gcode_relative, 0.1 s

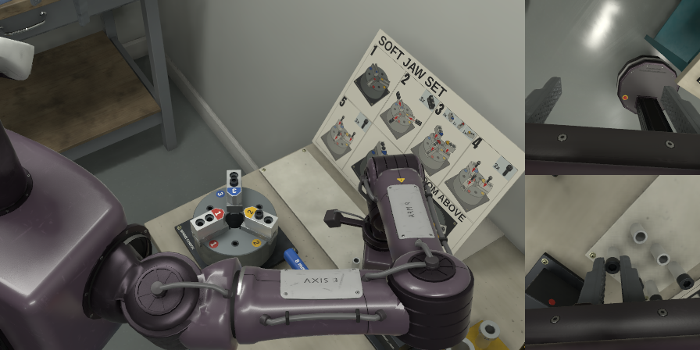R 455 -366 917, 0 0 -100, 93 36 0, 15. L 495 345 1214, 0 0 -100, 0 -100 0, 110. Base. Camera -191 -500 1973, 55 31 -78, 51 -86 1

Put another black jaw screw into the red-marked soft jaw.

T1 G91 G1 X0.0 Y-0.1 Z12.0 A0.0 B0.0 C0.0 S0.0
